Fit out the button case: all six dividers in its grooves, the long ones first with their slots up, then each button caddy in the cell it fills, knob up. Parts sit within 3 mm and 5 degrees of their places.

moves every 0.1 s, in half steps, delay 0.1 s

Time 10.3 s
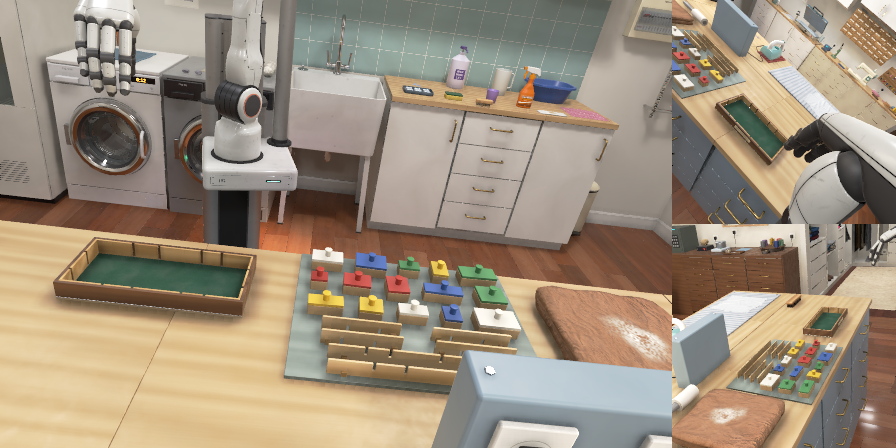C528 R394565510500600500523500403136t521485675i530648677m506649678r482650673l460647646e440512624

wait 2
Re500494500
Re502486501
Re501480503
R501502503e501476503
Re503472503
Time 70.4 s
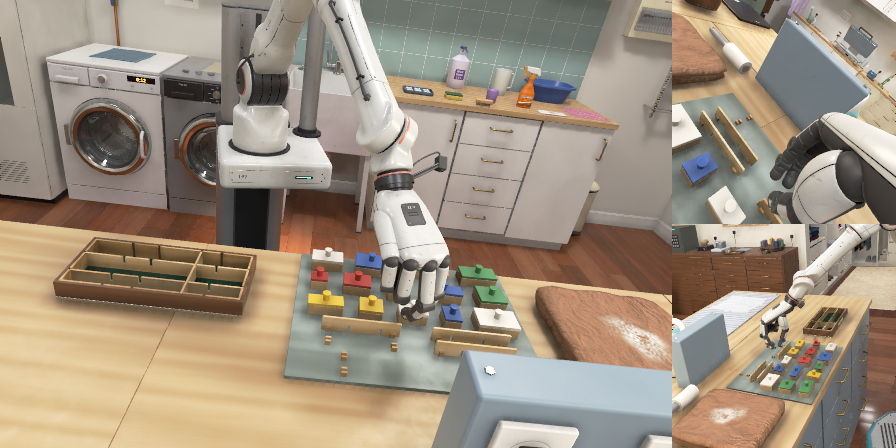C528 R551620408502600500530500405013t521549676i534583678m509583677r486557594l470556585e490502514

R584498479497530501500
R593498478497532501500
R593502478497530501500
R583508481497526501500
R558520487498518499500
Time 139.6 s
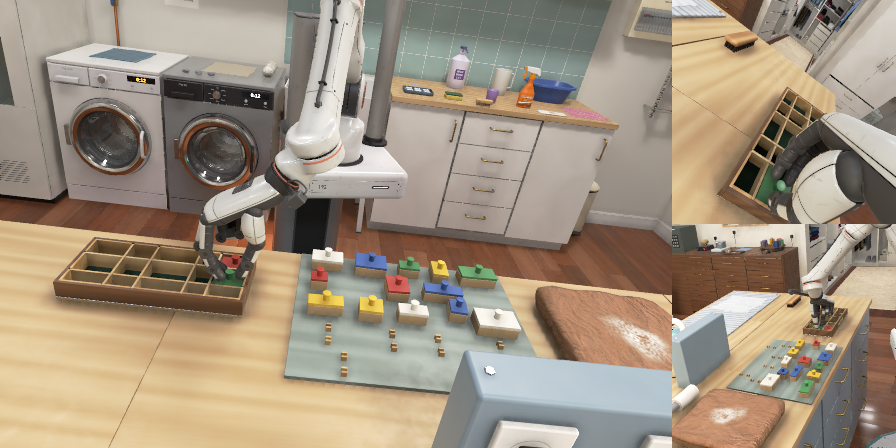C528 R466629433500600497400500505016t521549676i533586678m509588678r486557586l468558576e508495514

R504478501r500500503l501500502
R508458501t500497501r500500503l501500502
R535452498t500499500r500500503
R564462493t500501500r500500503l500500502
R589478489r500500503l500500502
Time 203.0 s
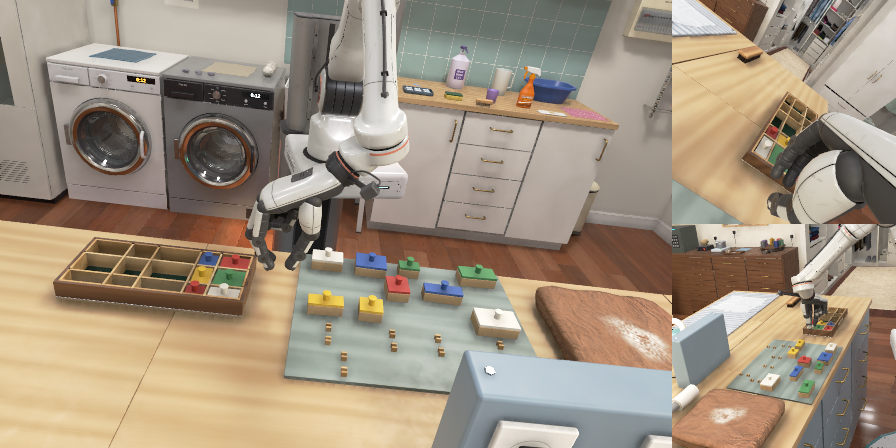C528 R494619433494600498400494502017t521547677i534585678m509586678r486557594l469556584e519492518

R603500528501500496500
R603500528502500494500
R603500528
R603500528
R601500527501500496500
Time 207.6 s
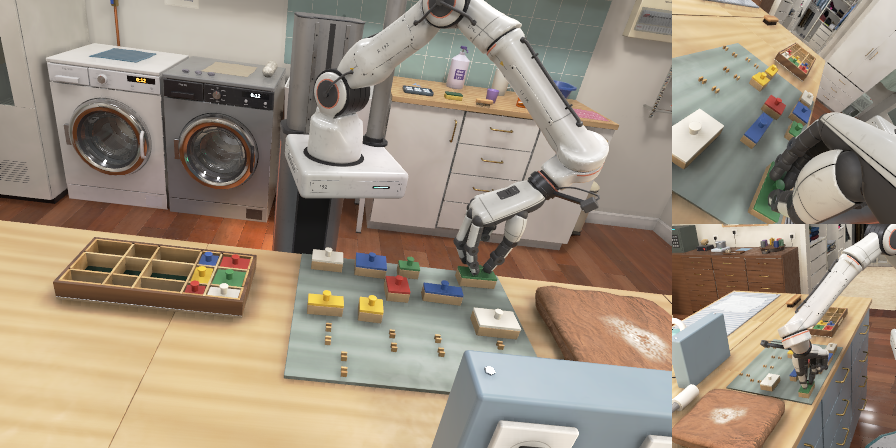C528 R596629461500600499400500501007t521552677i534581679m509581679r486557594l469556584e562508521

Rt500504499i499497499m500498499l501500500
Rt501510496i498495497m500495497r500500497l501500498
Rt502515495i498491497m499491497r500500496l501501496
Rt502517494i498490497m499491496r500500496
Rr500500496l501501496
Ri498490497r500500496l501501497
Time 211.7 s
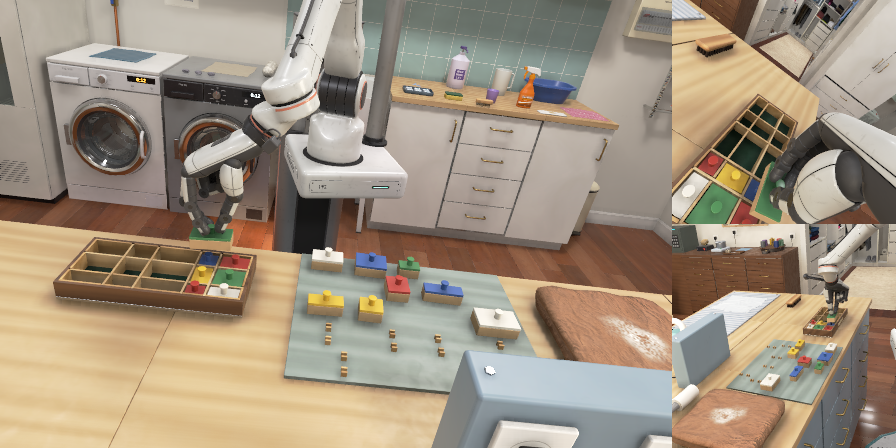C528 R446614448502600497400502504004t521555676i534580678m509579678r486560580l469559572e503487531

R437516497
R463524497
R484528498
R496518499
R500504500
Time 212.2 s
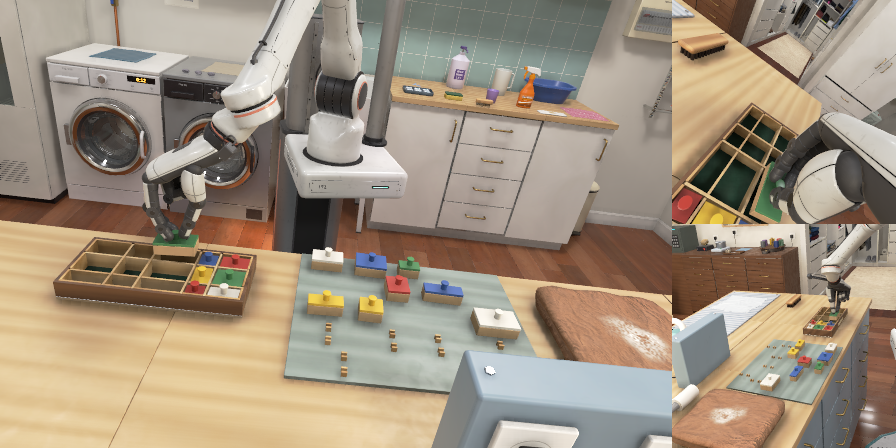C528 R437620447501600497400501505004t521555676i534580678m509579678r486560580l469559572e499489526

hold
hold
hold
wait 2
R504500501
Rt503516495
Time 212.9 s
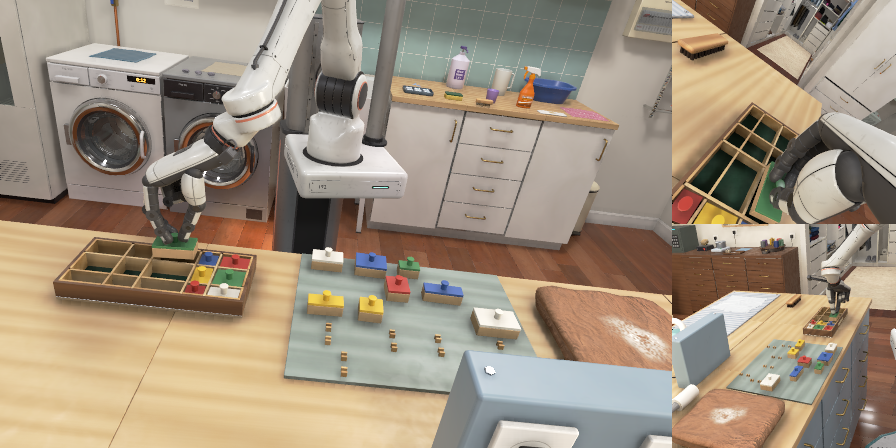C528 R437620447500600497400500505004t521555676i534580678m509579678r486560580l469559572e499489526

hold
hold
R501498503502502501500
R502500501503508503500
R503504499503510503500
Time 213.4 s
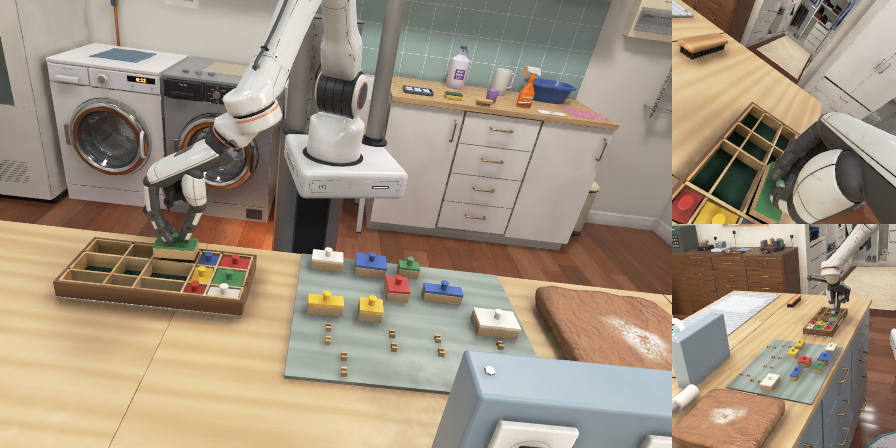C528 R437620447500600498400500506004t521555676i534580678m509579678r486560580l469559572e499490525

R502508501
R499508502
R499508502
R499508502
R501508503
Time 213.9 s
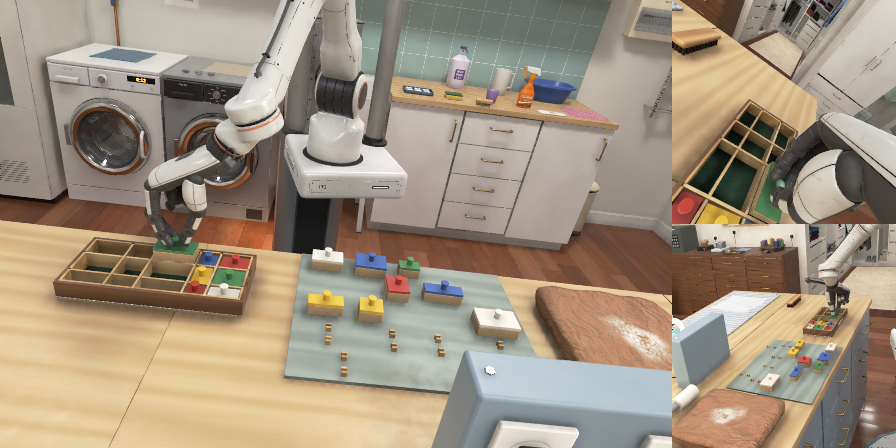C528 R437623447499600499400499510004t521555676i534580678m509579678r486560580l469559572e498491522

R501508503
R502508501
R501508503
R499510502
R499510502
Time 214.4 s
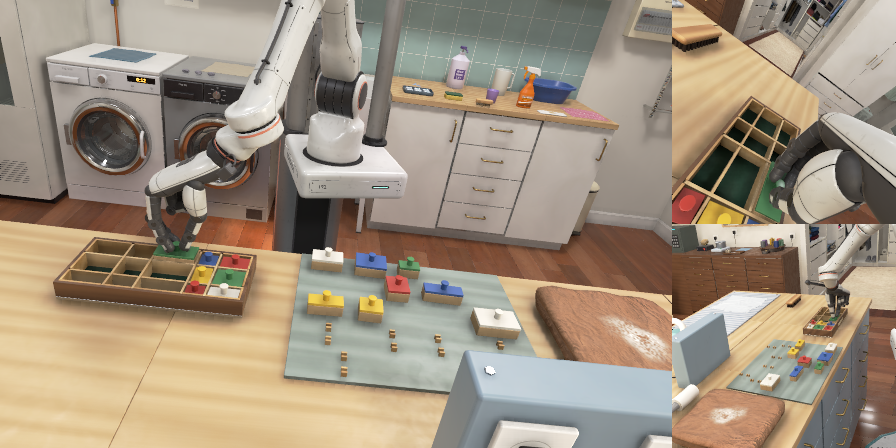C528 R437626447499600499400499510004t521555676i534580678m509579678r486560580l469559572e498492520

R502508501
R502508501
R501508503
R499508502
R499508502
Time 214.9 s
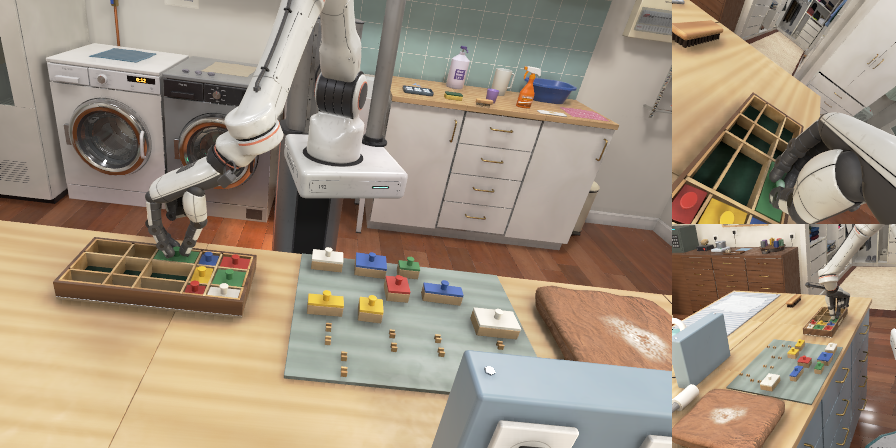C528 R437629447499600499400499510004t521555676i534580678m509579678r486560580l469559572e497493519

R502506501
R501498503
hold
hold
hold
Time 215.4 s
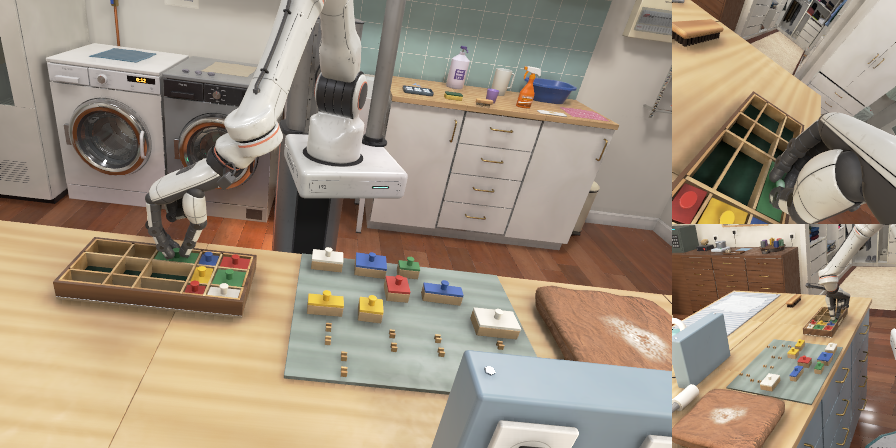C528 R437629447499600499400499510004t521554676i534580678m509579678r486560580l469559572e497493519

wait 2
Rt502511496i498492497m500495498
Rt501503499i500498499m500499499
Rt500499500i500501500m500501500
Rt500499500i500502500m500502500
Rt500498500i499502500m500502500
Rt500498500i500502500m500503500
Rt500494500i500504500m500505500r500499502l500499502
Rt500494500m500505500l500498505
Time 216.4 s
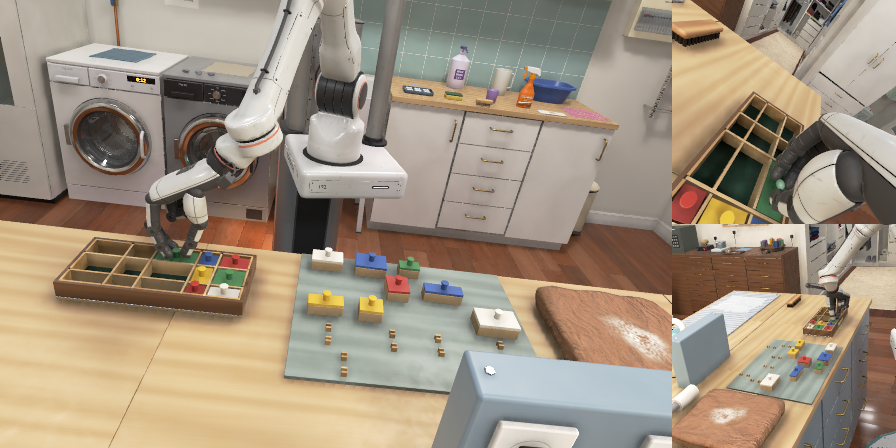C528 R437629447499600499400499510012t521551676i534584679m509584678r486560580l469559573e497493519

Ri500502499m500503500r500498509l500498504
Rt500499500r500498506l501498507
R502494501i500499500r500499504l501500505
R504476501r500500503l500500504
R511456500m500499500r500500503l500500502
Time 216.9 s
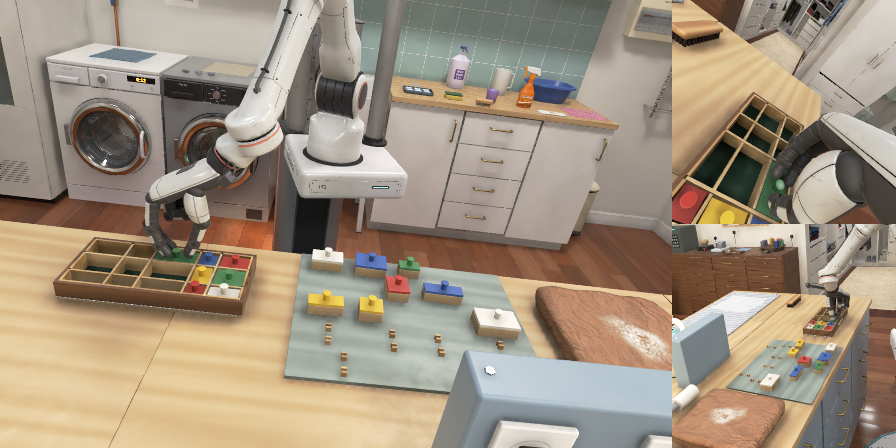C528 R437627447498600499400499510018t521547676i534586678m509587678r486558588l469557581e498493520

R541454493r500500503l500500502
R572466489500498500500r500500503l501500502
R594484487r500500503
R603496484501498498500l501499501
R605502484
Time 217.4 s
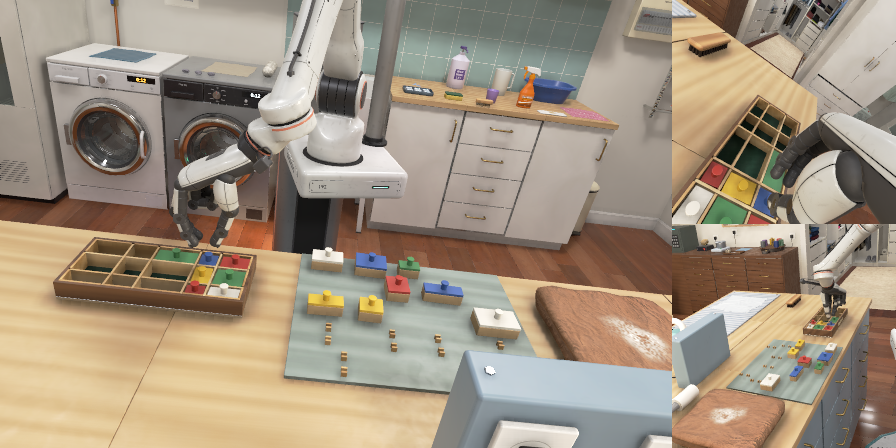C528 R457620444498600498400498509017t521547676i534586678m509586678r486558593l470556584e506489524

R605500484l500499501
R605500484501498496500
R606500482501496496500
R605500484
R603500484
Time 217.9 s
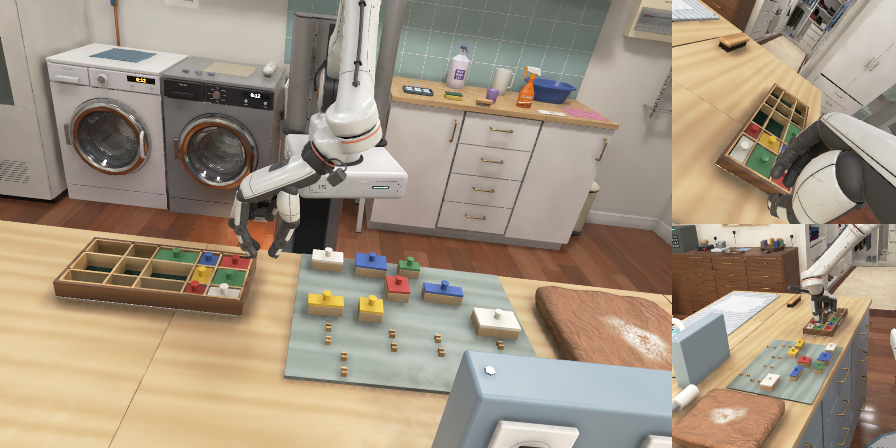C528 R485619439498600499400498507017t521547676i534586678m509586678r486558593l469555585e515490522

R603500484
R605502484501496496500
R605502484
R604500482499498497500
R606500482499498497500
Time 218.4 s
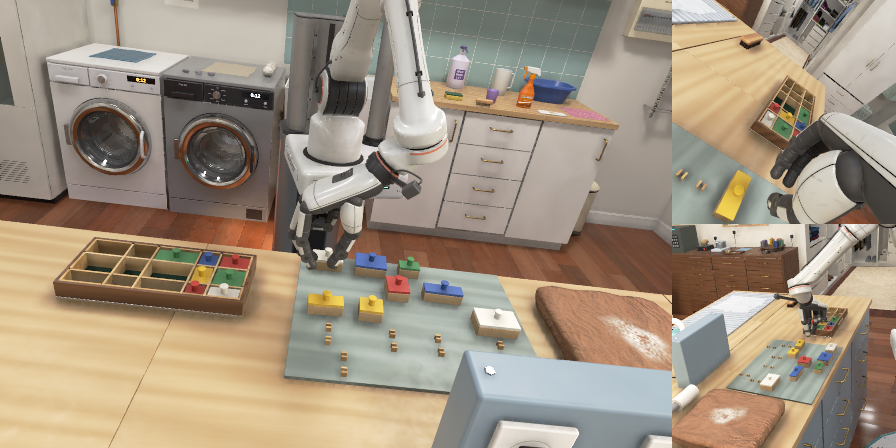C528 R517619434498600499400498506017t521547676i534586678m509586678r486558593l469555585e525493518

R605500484
R603500484501498496500
R603500484
R603500484499496497500
R603500484499496497500
